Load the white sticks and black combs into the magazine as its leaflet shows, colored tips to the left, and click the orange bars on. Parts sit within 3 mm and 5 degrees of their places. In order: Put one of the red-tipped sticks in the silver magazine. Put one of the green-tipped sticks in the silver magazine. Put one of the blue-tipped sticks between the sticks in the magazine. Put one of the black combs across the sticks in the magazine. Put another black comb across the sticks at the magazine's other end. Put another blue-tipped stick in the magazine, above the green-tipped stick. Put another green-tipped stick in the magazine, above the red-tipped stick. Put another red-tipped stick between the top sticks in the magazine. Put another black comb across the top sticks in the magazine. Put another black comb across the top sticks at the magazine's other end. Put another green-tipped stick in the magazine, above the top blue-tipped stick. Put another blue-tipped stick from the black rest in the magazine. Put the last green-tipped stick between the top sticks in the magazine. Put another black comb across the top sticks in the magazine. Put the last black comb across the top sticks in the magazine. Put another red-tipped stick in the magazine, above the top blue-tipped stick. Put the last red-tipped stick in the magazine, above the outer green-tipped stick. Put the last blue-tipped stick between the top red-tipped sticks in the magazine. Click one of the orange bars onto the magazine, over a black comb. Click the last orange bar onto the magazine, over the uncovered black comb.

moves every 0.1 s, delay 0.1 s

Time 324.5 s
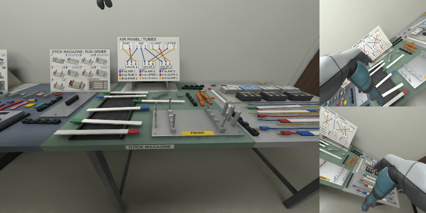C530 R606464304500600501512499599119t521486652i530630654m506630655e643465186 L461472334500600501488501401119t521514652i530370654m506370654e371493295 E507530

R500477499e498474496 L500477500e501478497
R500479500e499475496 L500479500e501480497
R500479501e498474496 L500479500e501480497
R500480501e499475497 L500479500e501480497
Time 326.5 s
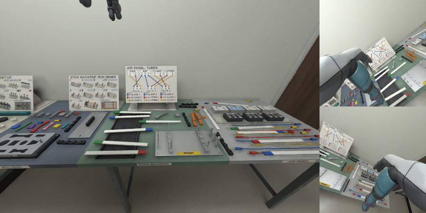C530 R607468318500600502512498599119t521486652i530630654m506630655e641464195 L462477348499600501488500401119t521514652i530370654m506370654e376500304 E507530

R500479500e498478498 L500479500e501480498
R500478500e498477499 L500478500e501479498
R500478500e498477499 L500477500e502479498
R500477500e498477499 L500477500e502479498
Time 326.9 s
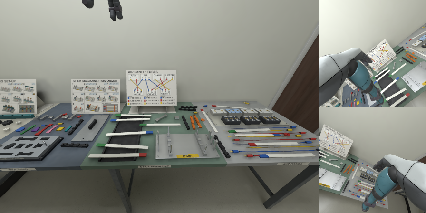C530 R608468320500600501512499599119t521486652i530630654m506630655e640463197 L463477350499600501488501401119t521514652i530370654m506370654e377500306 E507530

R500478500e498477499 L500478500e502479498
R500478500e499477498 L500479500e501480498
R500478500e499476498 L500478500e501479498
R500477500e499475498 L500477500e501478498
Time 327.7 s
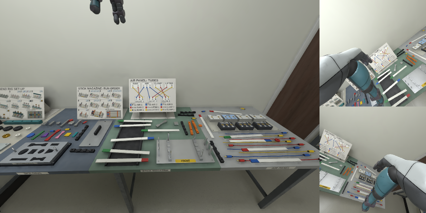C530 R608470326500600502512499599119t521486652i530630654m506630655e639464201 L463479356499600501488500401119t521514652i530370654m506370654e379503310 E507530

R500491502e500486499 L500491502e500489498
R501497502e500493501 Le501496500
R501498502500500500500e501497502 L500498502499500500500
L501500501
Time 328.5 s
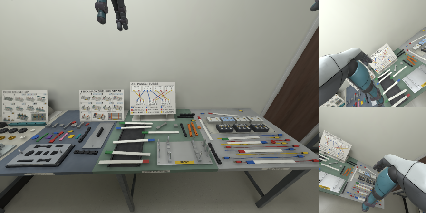C530 R609474330500600501512499599119t521486652i530630654m506630655e640465204 L464483360499600500488500401119t521514652i530370654m506370654e379506312 E507530

Lm500501500
Li497500500m500518500
Li494500500m500549485
Li493500499m502566457
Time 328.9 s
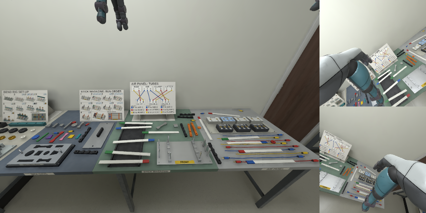C530 R609474330500600501512499599119t521486652i530630654m506630655e640465204 L464483360499600500488500401119t521514652i529370654m506375655e379506312 E507530

Li495500499m503552443
Lm503524457
hold
Lm500501494
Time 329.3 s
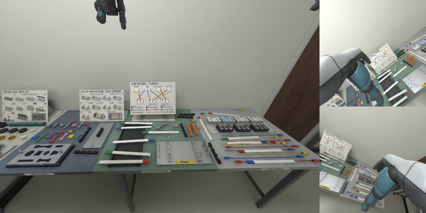C530 R609474330500600501512499599119t521486652i530630654m506630655e640465204 L464482360499600500488500401086t521514652i522371653m508445599e379506312 E507530

hold
Rm500499500
Ri498500500m500485501
Ri495500500m500447484
Ri493500499m502431455
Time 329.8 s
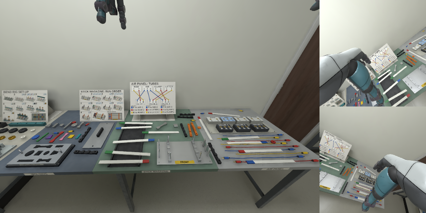C530 R609474330500600501512499599119t521486652i529630654m506626655e640465204 L464482360499600500488500401085t521514652i522371653m508446593e379506312 E507530

Ri494500499m503448446
Rm502479461
Rm501495484
Rm500498492
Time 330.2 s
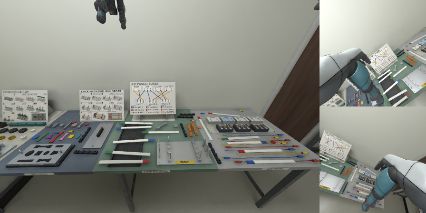C530 R609474330500600501512499599086t521486652i522629653m508556602e640465204 L464482360499600500488500401085t521514652i522371653m508446593e379506312 E507530

Rm500499495
hold
hold
hold
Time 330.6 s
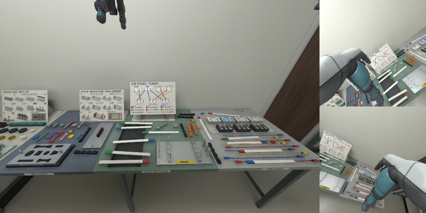C530 R609473330500600501512499599085t521486652i522629653m508554593e640465204 L464482360499600500488500401085t521514652i522371653m508446593e379506312 E507530

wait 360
E498505
E490525
E480552
E473570
E474567
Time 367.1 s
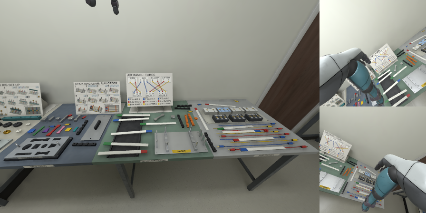C537 R604471335500600501508499600085t521486652i522629653m508554593e641462211 L458480359499600500492500400085t521514652i522371653m508446593e376503308 E504537

hold
hold
hold
hold
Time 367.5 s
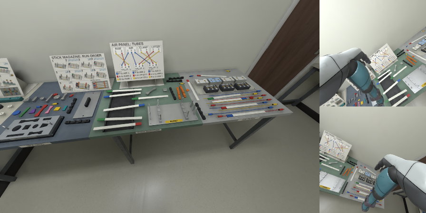C548 R596467345500600501501499600085t521486652i522629653m508554593e642458224 L449476358499600500499500400085t521514652i522371653m508446593e370500300 E500548

hold
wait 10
L507509504500503500500t500499500i499508502e496498495
L516520508500506500500t500495501i499512502e492495490
L526534513500510500500t500492501i500514501e490492486
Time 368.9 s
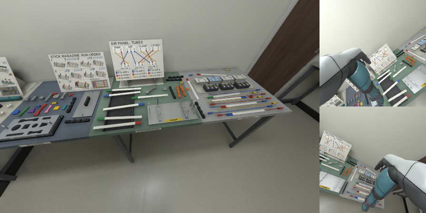C548 R596467345500600501501499600085t521486652i522629653m508554593e642458224 L450478358499600500497500400082t522513652i521375654m508446593e369499300 E500548

L534540516500513499500t500491501i500512500e493501494
L539549519500516499500t500490500i500510500e502515509
L541551520500517499500t500490500i500510499e506524517
L542554522500517499500t500489500i501510493e508527519
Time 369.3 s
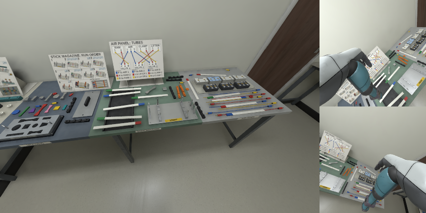C548 R596467345500600501501499600085t521486652i522629653m508554593e642458224 L464494365499600500479499402062t522501653i521392654m508446593e368499299 E500548

L542553521501517499500t500489500i502510487
L541553520501516499500t500490497i503509483
L542552519500516499500t501490491i502509488
L542552520500517498500t502489483i502509494
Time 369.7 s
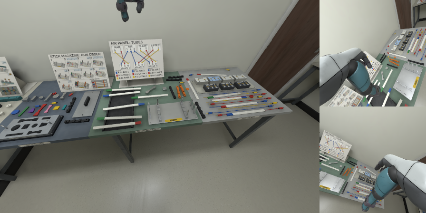C548 R596467345500600501501499600085t521486652i522629653m508554593e642458224 L480515373498600500457499410041t522487651i524407638m508446593e373509307 E500548

L542553520500517499500t502491483i501509499e518528520
L541553521501517499500t501491489i501505500
L542552521501516499500t500491496i500503500
L542553520500516499500t500497501
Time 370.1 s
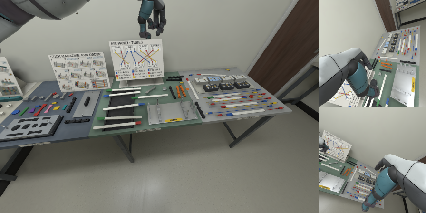C548 R596467345500600501501499600085t521486652i522629653m508554593e642458224 L497536381499600500437499422023t524474634i526416635m508446593e381520315 E500548

L541552520500516499500t500502502i500503499m500500499
L541553520500517499500t500500499i500501500m500501500e529530518
L542553520501517499500t500496498m500500501e531529517
L542553520501517499500t500497498i500501500m500500501e534529516
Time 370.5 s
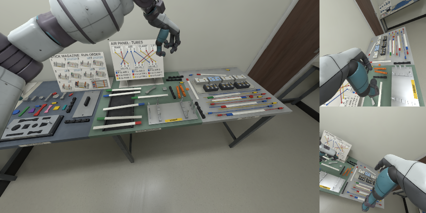C548 R596467345500600501501499600085t521486652i522629653m508554593e642458224 L513557388499600499421499438020t524472634i526418635m508446593e392533324 E500548

R500500500 L542553520501516499500t500496499i500503499m500500497
L541553521500516499500t500498500i500499500m500500499
L541553520500516499500t500499500i500499500
L542553521501516499500t500499501i500498501m500500502
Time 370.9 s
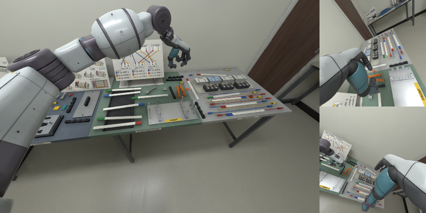C548 R596467345500600501501499600085t521486652i522629653m508554593e642458224 L530577397500600499409499458015t524468633i526418635m509446592e408545330 E500548

L542552520501516500500e551526510
L542553520501517500500e555524508
L541552520501516500500e559523505
L540551519501516499500e564522502
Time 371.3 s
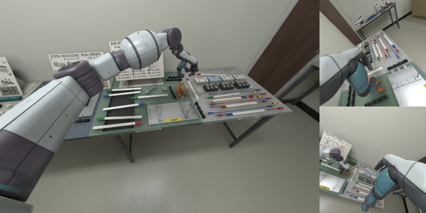C548 R596467345500600501501499600085t521486652i522629653m508554593e642458224 L546598404500600499402499480015t524467634i526417635m508446593e429555334 E500548

L538547518501515499500
L532539515501512500500
L523530510501508500500e546503498
L512514506501504500500
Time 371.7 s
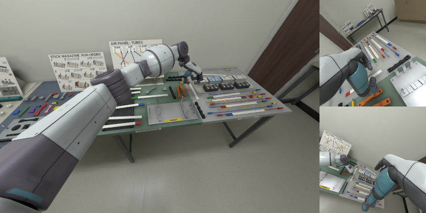C548 R596467345500600501501499600085t521486652i522629653m508554593e642458224 L560616411500600499400500499015t524467634i526417635m508446593e454563334 E500548

hold
L500499500
L499499500501500500500
hold
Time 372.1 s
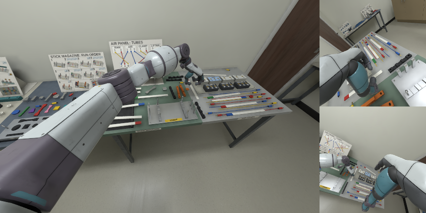C548 R596467345500600501501499600085t521486652i522629653m508554593e642458224 L562618412500600499400500501015t524467634i526417635m508446593e461562333 E500548

B501499500
B503495502
B505489505
B508483509
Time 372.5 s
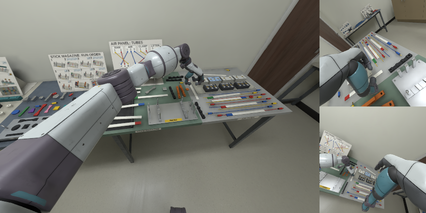C548 R596467345500600501501499600085t521486652i522629653m508554593e642458224 L562617412500600500400500501015t524467634i526417635m508446593e461563334 E500548

B512477511
B515472513
B517467515
B519464517
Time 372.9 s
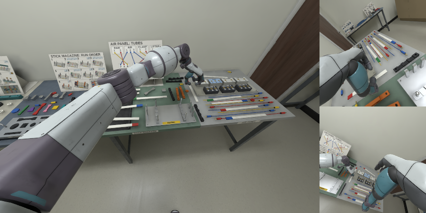C548 R596467345500600501501499600085t521486652i522629653m508554593e640458223 L562618412500600500400500501015t524467634i526417635m508446593e460563333 E500548

B520462518
B520462519
B520462519
B519464518
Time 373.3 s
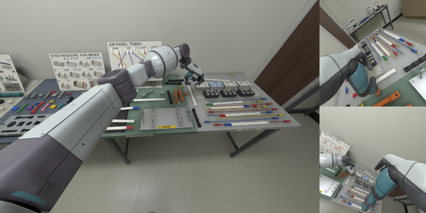C548 R596467345500600501501499600085t521486652i522629653m508554593e640458222 L562618412500600500400500501015t524467634i526417635m508446593e459563333 E500548

B518466516
B516469515
B514473513
B512478510
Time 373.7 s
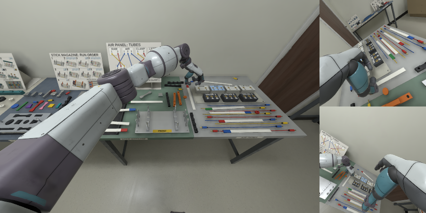C548 R596467345500600501501499600085t521486652i522629653m508554593e641458224 L562618412500600500400500501015t524467634i526417635m508446593e460562333 E500548

B509484507
B505490505
hold
hold
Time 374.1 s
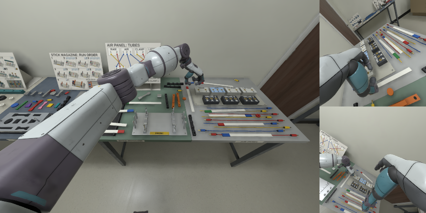C548 R596467345500600501501499600085t521486652i522629653m508554593e641458224 L562618412500600500400500501015t524467634i526417635m508446593e460562333 E500548

hold
hold
hold
hold
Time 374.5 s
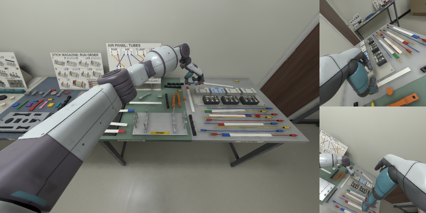C548 R596467345500600501501499600085t521486652i522629653m508554593e642458224 L562617412500600500400500501015t524467634i526417635m508446593e461563334 E500548

hold
hold
hold
hold
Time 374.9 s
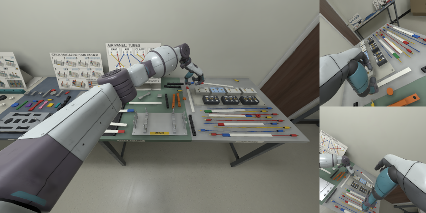C548 R596467345500600501501499600085t521486652i522629653m508554593e642458224 L562618412500600500400500501015t524467634i526417635m508446593e461563333 E500548

hold
R503501500
R505503500500501500500
R509504499500502500500
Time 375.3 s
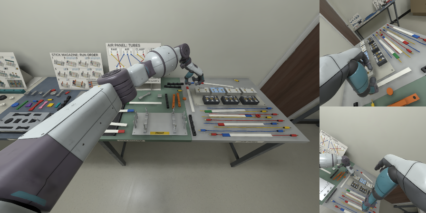C548 R597467345500600501501499600085t521486652i522629653m508554593e642458224 L562618412500600500400500501015t524467634i526417635m508446593e461563333 E500548

R512505498500503500500e502502492
R516507497500503500500e503502489
R519509496501504500500e504503487
R523511495501505500500e506506486
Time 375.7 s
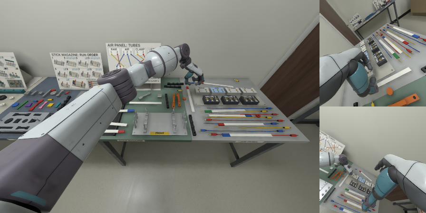C548 R602470344500600501504499600085t521486652i522629653m508554593e643460222 L562618412500600500400500501015t524467634i526417635m508446593e461563333 E500548

R526514495500505500500e506507486
R529516494500505500500e507508485
R531517493500506500500e507510483
R533520492501507500500e508511481
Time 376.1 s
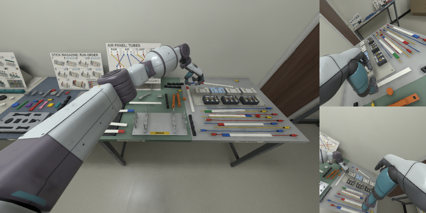C548 R614476342499600502513498599085t521486652i522629653m508554593e647464214 L562618412500600500400500501015t524467634i526417635m508446593e461562333 E500548

R534523491500507500500e508512481
R535525490500507500500e509513480
R535529489500507501500e510516480
R535532489500507501500e510517479
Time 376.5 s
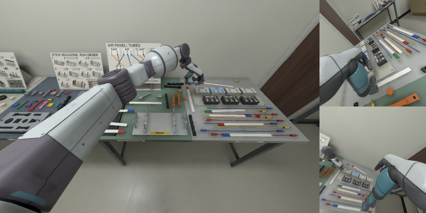C548 R626485339499600502521498598085t521486652i522629653m508554593e649468208 L562618412500600500400500501015t524467634i526417635m508446593e461562333 E500548

R535535488500506501500e510518480
R533538488499506501500e510520481
R531540488499506502500e510522481
R528543488499505503500e510523482
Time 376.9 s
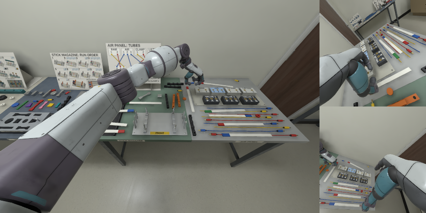C548 R639499334496600502530499595085t521486652i522629653m508554593e654476200 L562618412500600500400500501015t524467634i526417635m508446593e461563333 E500548

R525545488499505503500
R522547489498504503500
R518549490498504503500
R514549491499503503500e509526488
